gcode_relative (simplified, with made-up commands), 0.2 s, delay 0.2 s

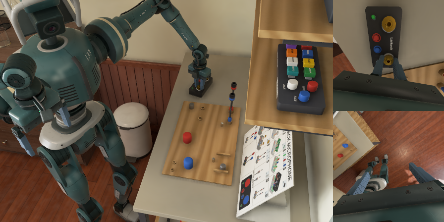R 321 -265 533, 0 0 -100, 0 -100 0, 110. L 234 604 52, 0 0 -100, 100 -10 0, 25. Base. Camera 931 -519 1152, -46 55 -69, 80 59 -6

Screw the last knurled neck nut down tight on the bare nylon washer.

T2 G91 G1 X0.0 Y0.0 Z0.0 A0.0 B0.0 C0.0 S13.5
